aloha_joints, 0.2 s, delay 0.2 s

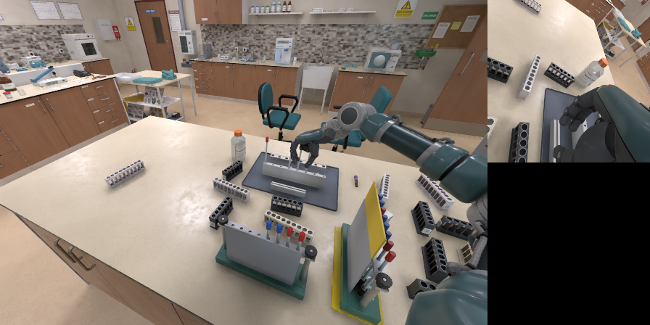R joints 107 88 -101 87 104 -59 -20, 515 -484 265, 4 4 -100, 96 28 5, 26, tips 15 27 125, 24 67 126, 6 67 125, -10 40 66, -21 39 59. Torso joints 896. Base. Head -29 35. Camera 129 -49 654, 71 -39 -58, -48 -88 0
[1.876, 1.532, -1.767, 1.518, 1.817, -1.027, -0.344, 0.27, 0.015, 0.027, 0.125, 0.024, 0.067, 0.126, 0.006, 0.067, 0.125, -0.010, 0.040, 0.066, -0.021, 0.039, 0.059, 0.896, 0.000, 0.000, 0.000, -0.499, 0.619]

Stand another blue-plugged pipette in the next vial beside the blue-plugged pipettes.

[1.909, 1.431, -1.857, 1.368, 1.519, -0.932, 0.147, 0.26, 0.015, 0.027, 0.125, 0.024, 0.067, 0.125, 0.006, 0.067, 0.125, -0.010, 0.040, 0.066, -0.021, 0.039, 0.059, 0.900, 0.000, 0.000, 0.000, -0.497, 0.617]
